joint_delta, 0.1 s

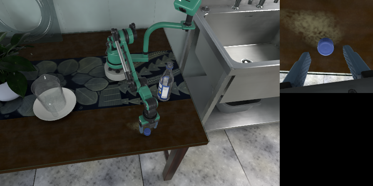R joints -20 49 124 0 90 0, 391 144 46, 0 0 -100, -34 94 0, 54. Camera 800 69 800, -62 5 -78, 4 100 3

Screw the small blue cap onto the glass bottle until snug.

hold
